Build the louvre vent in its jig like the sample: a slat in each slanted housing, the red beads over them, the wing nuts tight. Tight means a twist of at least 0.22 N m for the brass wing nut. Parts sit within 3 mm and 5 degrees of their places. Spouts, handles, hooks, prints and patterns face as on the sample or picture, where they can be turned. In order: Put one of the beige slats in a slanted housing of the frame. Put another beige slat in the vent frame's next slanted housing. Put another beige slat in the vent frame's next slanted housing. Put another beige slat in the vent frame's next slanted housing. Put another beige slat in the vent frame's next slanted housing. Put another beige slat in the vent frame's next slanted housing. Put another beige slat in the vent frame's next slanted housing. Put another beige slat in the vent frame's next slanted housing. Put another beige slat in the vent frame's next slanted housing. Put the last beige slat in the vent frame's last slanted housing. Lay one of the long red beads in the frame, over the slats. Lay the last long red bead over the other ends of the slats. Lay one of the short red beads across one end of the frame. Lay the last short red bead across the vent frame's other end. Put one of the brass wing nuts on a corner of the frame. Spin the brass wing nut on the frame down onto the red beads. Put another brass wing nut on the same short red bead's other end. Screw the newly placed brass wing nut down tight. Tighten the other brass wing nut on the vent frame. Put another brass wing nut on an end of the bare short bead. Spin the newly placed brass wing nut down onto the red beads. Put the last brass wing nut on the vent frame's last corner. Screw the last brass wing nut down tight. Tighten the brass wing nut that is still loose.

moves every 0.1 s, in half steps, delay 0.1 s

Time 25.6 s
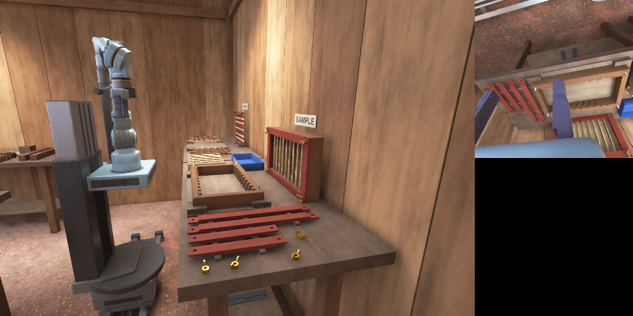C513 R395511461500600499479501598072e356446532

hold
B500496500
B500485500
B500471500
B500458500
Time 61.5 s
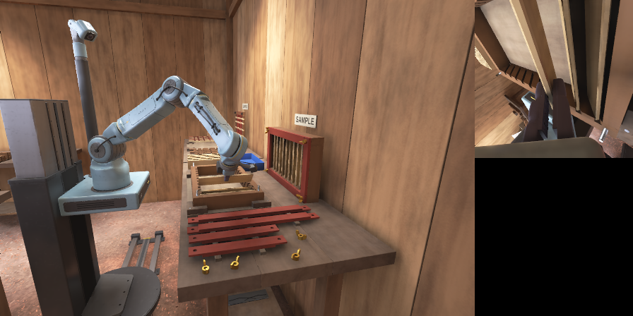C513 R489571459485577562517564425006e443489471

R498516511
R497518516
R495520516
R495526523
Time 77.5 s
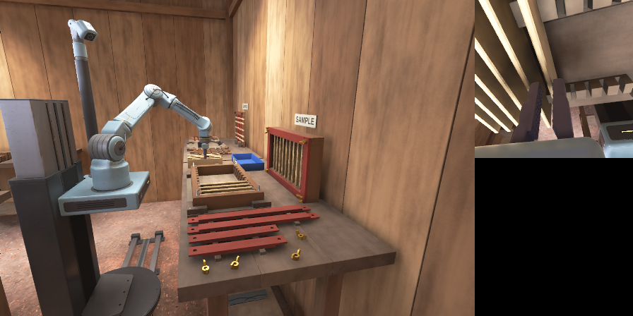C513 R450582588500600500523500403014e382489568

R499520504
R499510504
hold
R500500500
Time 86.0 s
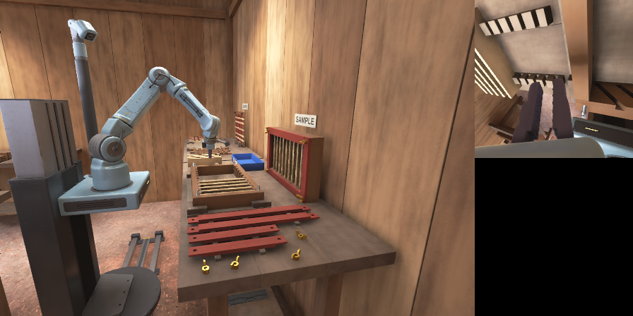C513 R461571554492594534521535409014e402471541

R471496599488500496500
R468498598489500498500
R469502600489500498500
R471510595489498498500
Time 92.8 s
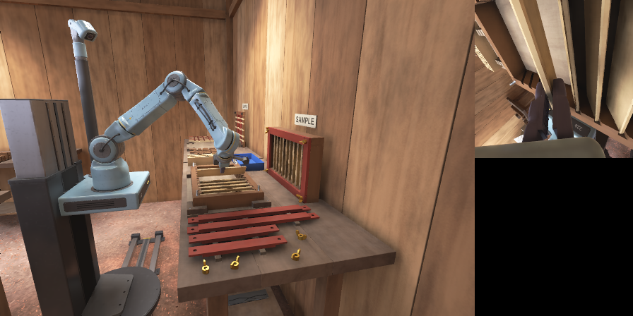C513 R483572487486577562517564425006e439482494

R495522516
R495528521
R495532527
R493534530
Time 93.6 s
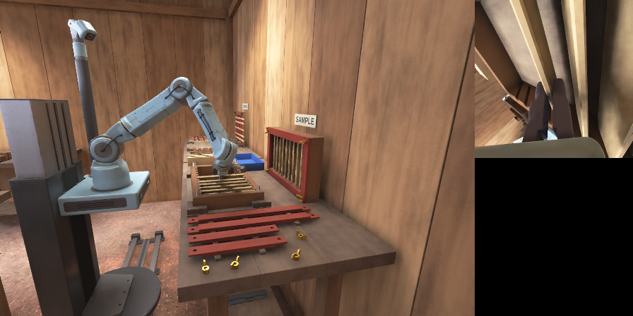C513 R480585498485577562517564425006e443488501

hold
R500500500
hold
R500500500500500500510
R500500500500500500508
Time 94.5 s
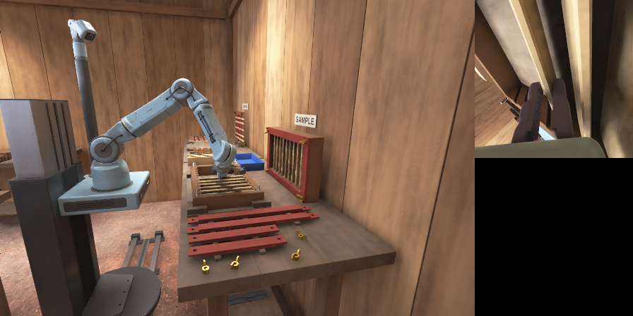C513 R480586498485577562517564425014e443488501

R505478477
R508456461
R510440461
R495444504496500499500
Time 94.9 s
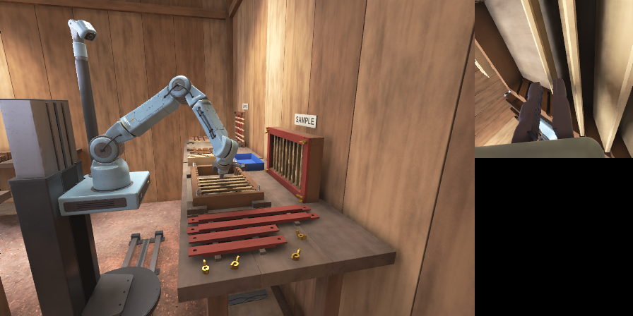C513 R482579492486577562517564425014e441485498

R480460558489500498500
R469480593486500496500
R467492602486500496500
R467498602487500498500
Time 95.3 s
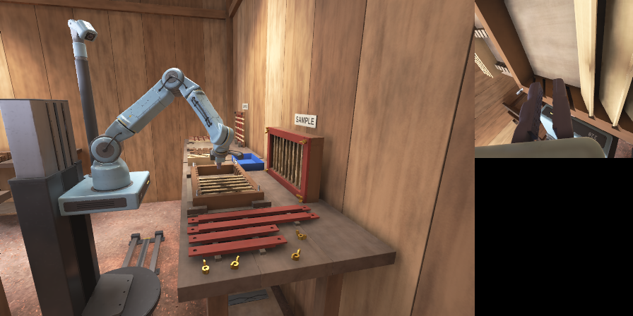C513 R477572505487582556519558420014e432477507

R466498605487500498500
R465498607486500496500e439486582
R466498605486500496500e436490579
R466498605486500496500e436494573
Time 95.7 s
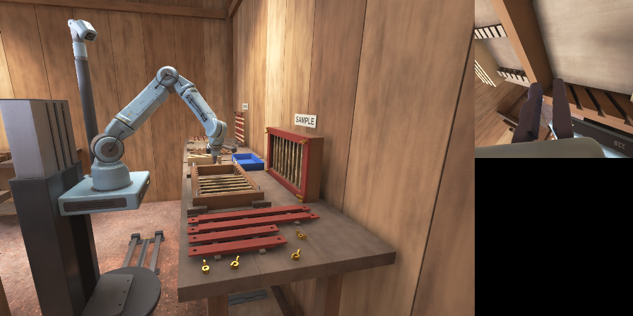C513 R470571528489587547520549415014e420472524

R466498605489500498500
R468498604489500498500
R468498604486500496500
R467498602486500496500
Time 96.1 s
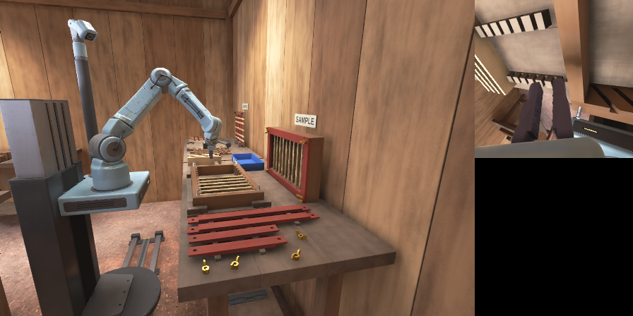C513 R463571552491592539521540411014e406472539

R466498605488500496500
R468498604488500496500
R468496604487500498500
R467498602487500498500
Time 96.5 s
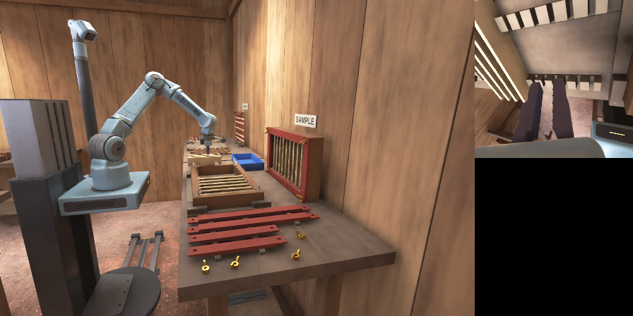C513 R455570575493595529522530407014e393475552

R466502605489500498500
R470512597489500498500
R475520587489500498500
R480520564492500496500
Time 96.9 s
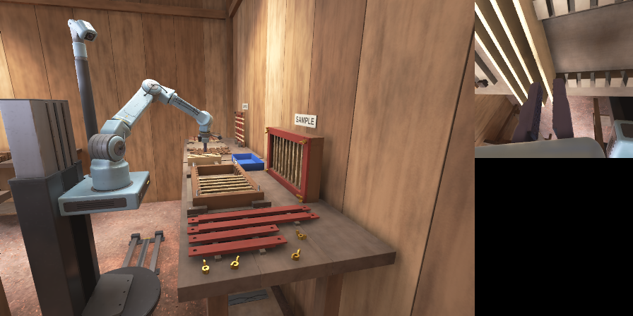C513 R449572596495598519522520404014e383483563

R488516538
R495508516500500500500
hold
hold
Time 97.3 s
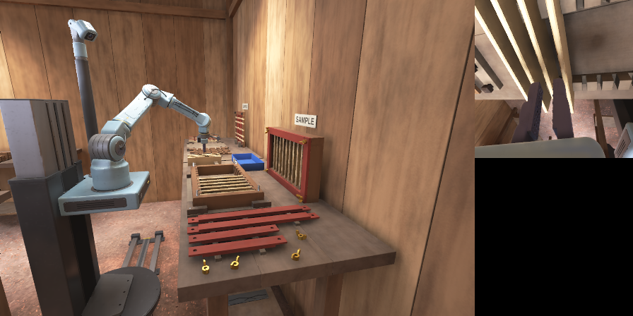C513 R446575604496598517522517404014e379489568

hold
R502510493491500499500
R502518489484498495500
R502528487479498495500
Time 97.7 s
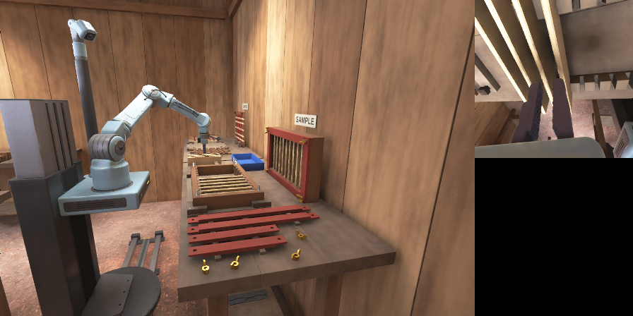C513 R446576603497599513522513403014e379489569

R504532486477500495500
R503538490484500497500
R501536497493500498500
R500528500
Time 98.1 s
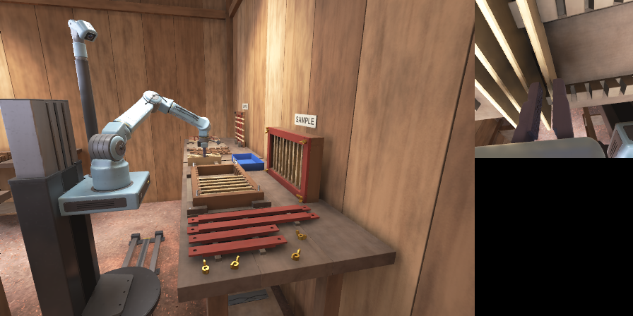C513 R447583601500600500523500403014e378497574

R499522504
hold
hold
R500500500
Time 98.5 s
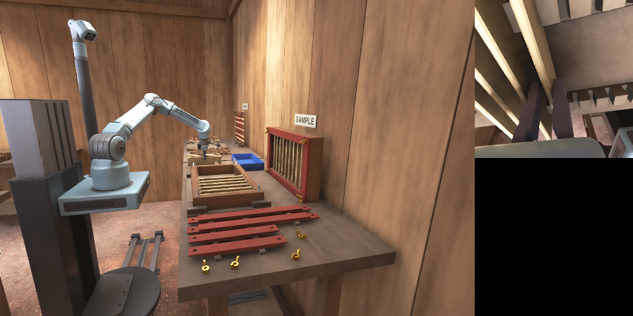C513 R447587601500600500523500403014e378500575

hold
R500500500500500500486
hold
hold
hold
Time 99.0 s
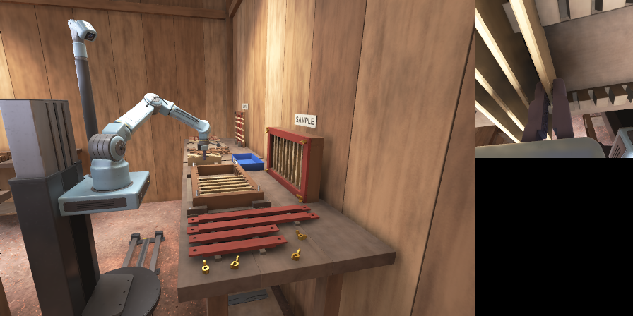C513 R447587601500600500523500403007e378500575

R500498500
R500488500
R500472500e490492497
R500444500e480490498
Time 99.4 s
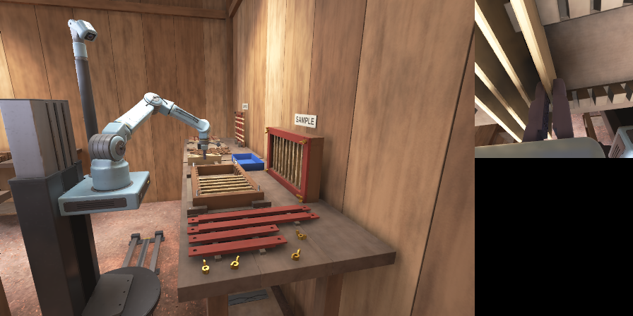C513 R447585601500600500523500403006e378499575

R500422500e480476490
R502412493e488458479
R506414481503500501500e498448469
R517442450510500503500e510444463
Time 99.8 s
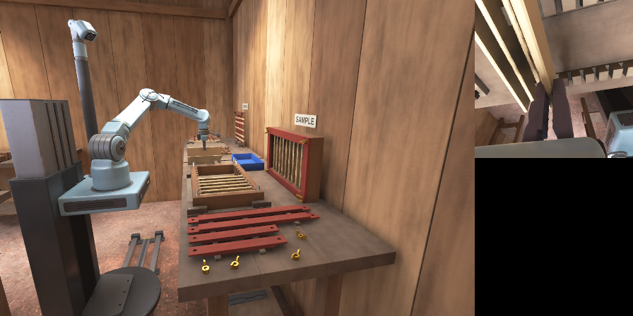C513 R447568600500600500523500403006e374494573

R525474419514500504500
R533494404518502504500
R532500402518500504500
R531502400516500505500
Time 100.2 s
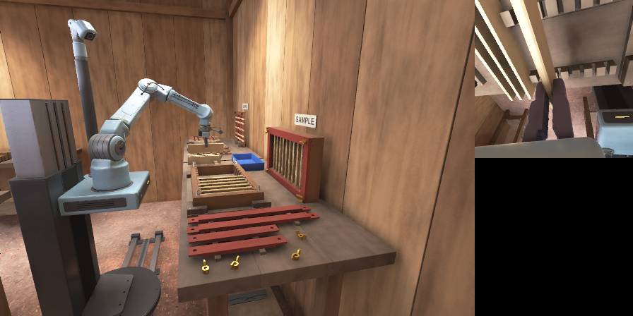C513 R453563583497599512522512403006e379482563

R531502400516500505500
R531504400518500504500e560464435
R532502402518500504500e561468432
R532502402518500504500e562476434
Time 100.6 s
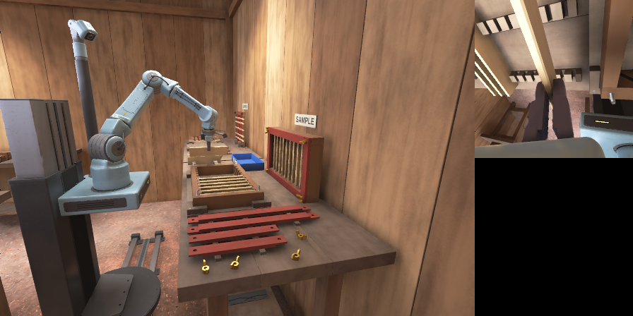C513 R460564561494597525522526406006e391473551

R530502403516500505500e563484438
R532502402516500505500
R532502402518500504500
R532502402518502504500
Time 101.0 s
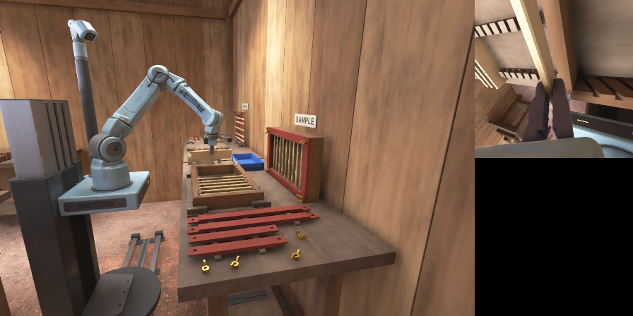C513 R467564540491592538521539410006e405469537

R532500402518502504500
R533502400518500504500
R532502402518500504500
R533502404516500505500
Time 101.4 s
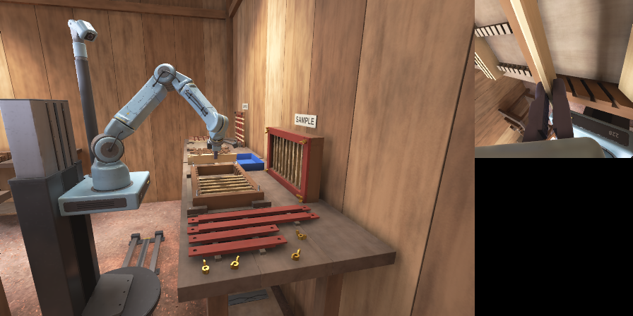C513 R474564518488586550519552417006e419470521

R531504405516500503500
R529514412516500503500
R523524431514500504500
R513530464509500501500
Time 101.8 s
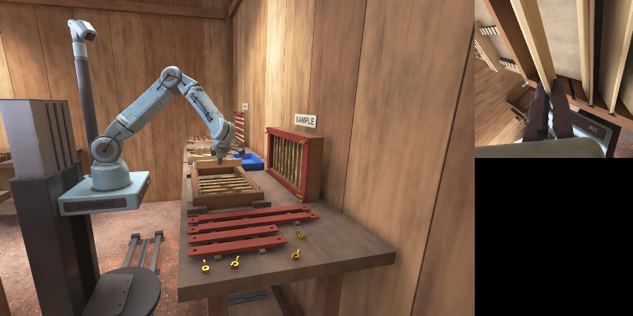C513 R480566498486578560518562424006e431475505

R504528492
R499518504500500500500
hold
hold
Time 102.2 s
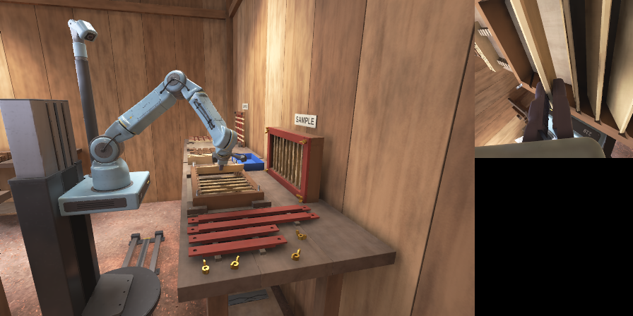C513 R481571496486577563517564425006e437480500

hold
R498506507
R498514511
R497520516
R496522518
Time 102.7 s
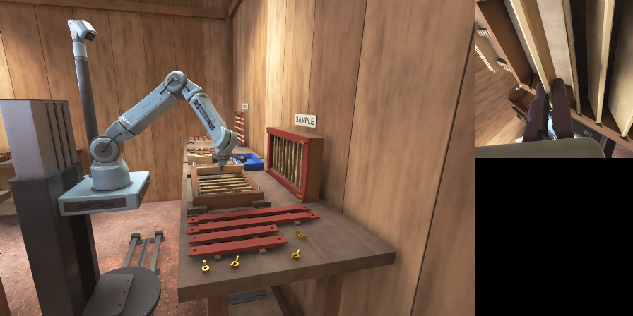C513 R481573497486577563517564425006e437481501

R495526523
R495532527
R493536528
R493534528
